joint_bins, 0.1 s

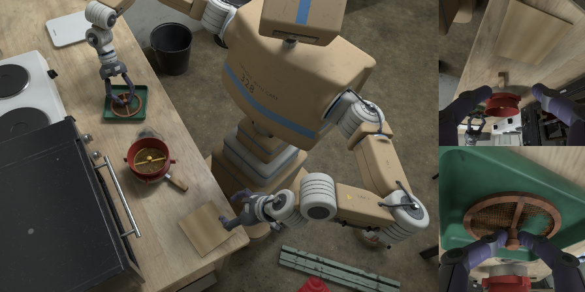R joints 123 76 -126 97 -58 33 -43, 388 -390 826, 16 55 -82, -95 32 3, 8, tips 0 -12 146, 0 13 146. L joints 109 49 -82 104 -71 23 -9, 436 184 951, 15 -55 -82, 96 27 0, 46, tips 0 31 146, 0 -31 146. Torso joints 369. Base. Camera 698 358 1823, -38 -33 -87, -72 69 5

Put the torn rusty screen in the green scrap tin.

127 128 128 127 129 130 127 13 128 127 128 128 130 129 128 128 128 128 128 128 128 93 128 128 128 128 128 128 128 128 128 128
